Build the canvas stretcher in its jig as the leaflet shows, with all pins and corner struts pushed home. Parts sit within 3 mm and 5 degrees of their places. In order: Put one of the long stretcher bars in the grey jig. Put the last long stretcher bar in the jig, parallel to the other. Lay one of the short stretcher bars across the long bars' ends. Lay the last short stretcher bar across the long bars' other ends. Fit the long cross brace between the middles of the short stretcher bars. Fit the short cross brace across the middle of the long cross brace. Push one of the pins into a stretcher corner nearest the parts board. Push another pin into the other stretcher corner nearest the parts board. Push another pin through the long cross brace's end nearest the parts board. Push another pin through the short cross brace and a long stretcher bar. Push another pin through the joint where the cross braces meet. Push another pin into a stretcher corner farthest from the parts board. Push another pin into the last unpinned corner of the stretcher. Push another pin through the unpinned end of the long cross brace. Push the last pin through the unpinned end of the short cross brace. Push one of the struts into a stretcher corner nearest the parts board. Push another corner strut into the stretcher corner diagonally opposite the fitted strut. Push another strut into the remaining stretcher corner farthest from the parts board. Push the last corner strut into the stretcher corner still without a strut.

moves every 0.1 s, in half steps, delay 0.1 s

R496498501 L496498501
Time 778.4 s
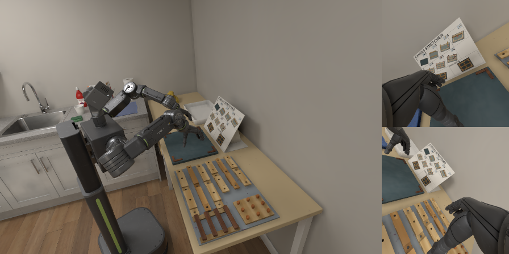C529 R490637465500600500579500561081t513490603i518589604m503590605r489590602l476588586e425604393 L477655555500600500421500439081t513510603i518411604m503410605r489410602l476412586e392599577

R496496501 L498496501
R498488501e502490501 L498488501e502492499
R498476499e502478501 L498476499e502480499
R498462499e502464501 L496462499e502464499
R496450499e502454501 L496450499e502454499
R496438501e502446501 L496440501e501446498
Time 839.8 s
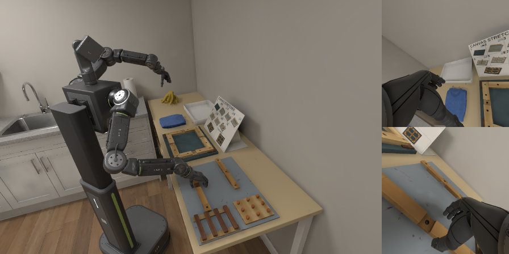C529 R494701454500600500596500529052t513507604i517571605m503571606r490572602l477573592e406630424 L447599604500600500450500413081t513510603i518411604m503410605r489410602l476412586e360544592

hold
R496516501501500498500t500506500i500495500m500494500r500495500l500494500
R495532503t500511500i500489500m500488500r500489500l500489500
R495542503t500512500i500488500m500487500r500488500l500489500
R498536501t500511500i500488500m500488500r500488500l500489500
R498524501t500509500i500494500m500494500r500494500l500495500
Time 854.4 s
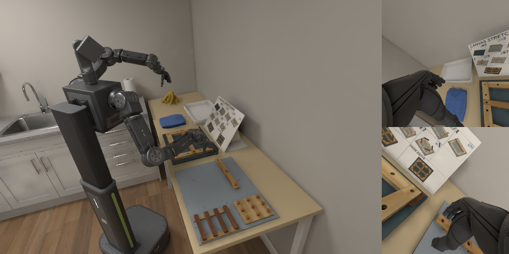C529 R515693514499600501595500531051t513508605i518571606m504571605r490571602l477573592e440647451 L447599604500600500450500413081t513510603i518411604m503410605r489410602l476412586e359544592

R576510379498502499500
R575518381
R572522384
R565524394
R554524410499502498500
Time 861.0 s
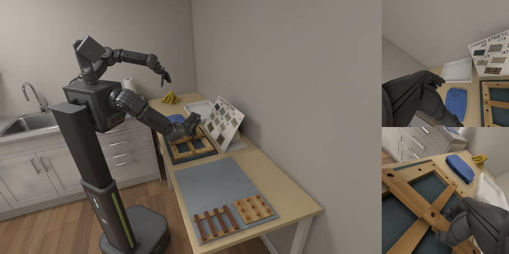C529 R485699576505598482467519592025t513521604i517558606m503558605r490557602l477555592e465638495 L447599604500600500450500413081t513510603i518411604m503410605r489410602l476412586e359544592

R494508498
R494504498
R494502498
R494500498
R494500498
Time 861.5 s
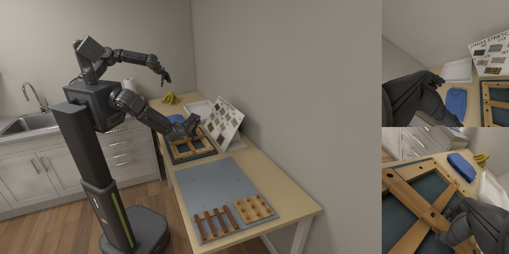C529 R485701576505598481467519592025t513521604i517558606m503558605r490557602l477555592e464639496 L447599604500600500450500413081t513510603i518411604m503410605r489410602l476412586e359544592

R494500498
R496502499
R498504499
hold
R498502501499502502500t499522493m501493497r500497499
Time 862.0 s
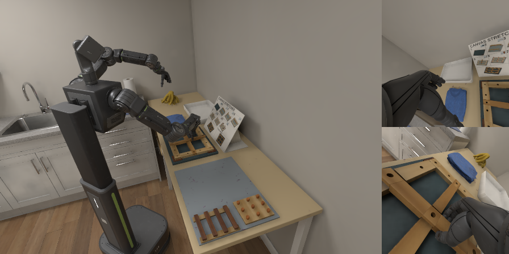C529 R484702575505598481467519592025t513521604i517558606m503558605r490557602l477555592e464639496 L447599604500600500450500413081t513510603i518411604m503410605r489410602l476412586e359544592

R496502505
R496502507501502502500
R494502507505502504500
R494502505517500507500
R496504499526498510500
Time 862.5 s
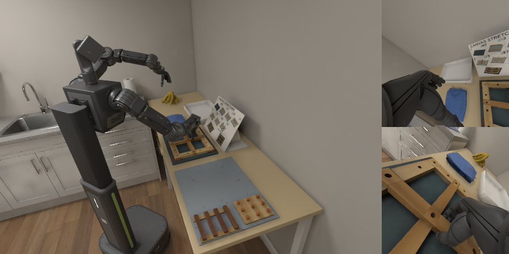C529 R484703577503598482468518593025t512520604i517558606m504558605r489558602l477555592e464639497 L447599604500600500450500413081t513510603i518411604m503410605r489410602l476412586e359544592

R499508496531498509500
R500512494529498509500
R499510496
hold
hold
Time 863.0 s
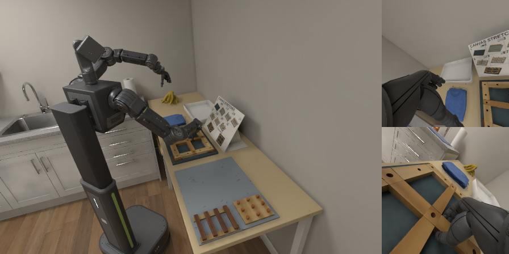C529 R484705577497600500466499594025t512520604i517558606m504558605r489557602l477554592e462641493 L447599604500600500450500413081t513510603i518411604m503410605r489410602l476412586e359544592

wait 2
R498500499t500512497i500493498m500497499r500499500
Rt500499500i500499500m500499500r500499500
Ri500501500m500501500r500501500l500501500
Rt500499500i500502500m500502500r500502500l500502500
Rt500499500i500502500m500503500r500503500l500503500
Rt500498500i500503500m500503500r500503500l500504500
Rt500492500i500507500m500508500r500508500l500512500
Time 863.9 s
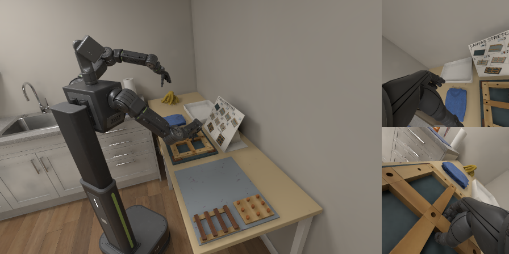C529 R484705577497600500466499594030t512518604i517560606m504560605r489559602l477556592e462642493 L447599604500600500450500413081t513510603i518411604m503410605r489410602l476412586e359544592

Rt500493500i500507500l500512500
hold
Rt500499500r500502500
hold
Rr500501500
hold
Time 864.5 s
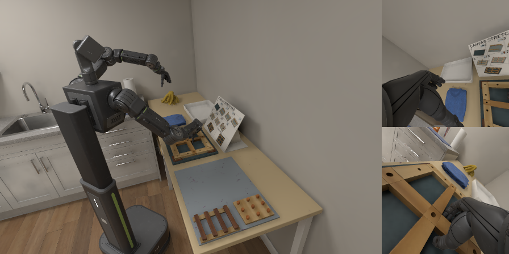C529 R484705577497600500466499594044t512511604i517568606m504568605r489568602l477569592e462642493 L447599604500600500450500413081t513510603i518411604m503410605r489410602l476412586e359544592

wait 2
R496496499
R496492499
R496488499
R496478499
R497468497
R499458498
R499452498
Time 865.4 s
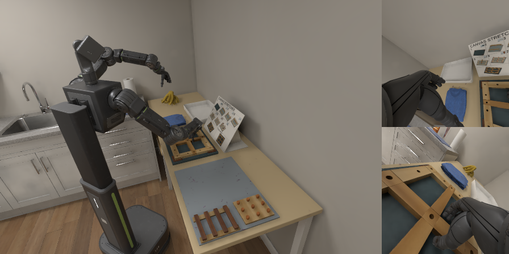C529 R484702577497600500466499594044t512511604i517568606m504568605r489568602l477569592e462641492 L447599604500600500450500413081t513510603i518411604m503410605r489410602l476412586e359544592

R498456499
R496464499
R496476499
hold
hold
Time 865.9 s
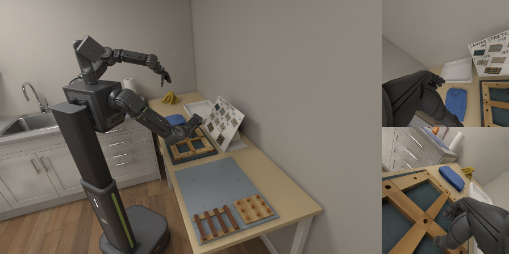C529 R484695577497600500466499594044t512511604i517568606m504568605r489568602l477569592e464640489 L447599604500600500450500413081t513510603i518411604m503410605r489410602l476412586e359544592

hold
R498498499
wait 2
Rt500498500i501503500m500501500r500499500
Rt500491501i501510501m500507501r500489497l500495500
Rt500484500i502516500m501514501r501474483l503477494
Rt501482499i502515499m501518500r502468463l505464477
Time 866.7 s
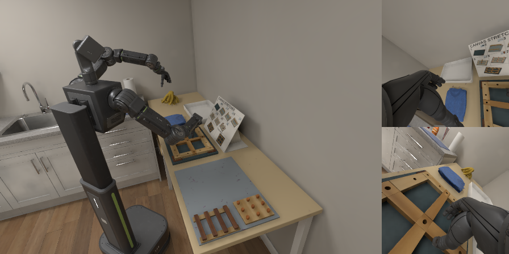C529 R484694577497600500466499594050t512508605i518572606m504570605r489565601l477568592e465639489 L447599604500600500450500413081t513510603i518411604m503410605r489410602l476412586e359544592

Rt501487498i502511498m501515499r502480460l504472463
Rm501508499r501493474l501488468
Rl500499485
Rr500501497
Rt500503501i500497501m500497500r500500498l501501497
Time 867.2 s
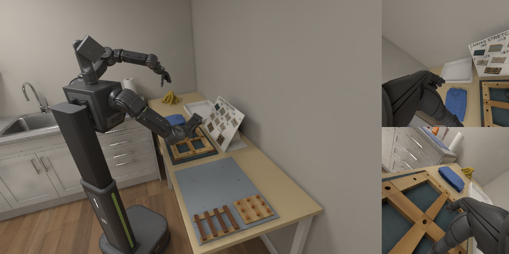C529 R484694577497600500466499594081t513489603i520589604m505589605r491533557l482532553e465639489 L447599604500600500450500413081t513510603i518411604m503410605r489410602l476412586e359544592

R502492494500502500500t500508501i500492501m500492500r500500499
R506488485500506500500t500511501i500488501m500488500
R511488470500516500500t499512500i500489500m500488500l500500499
R514490452498524499500t499511500i500490500m500488500
R520494433498534499500t500512500i500490500m500488500
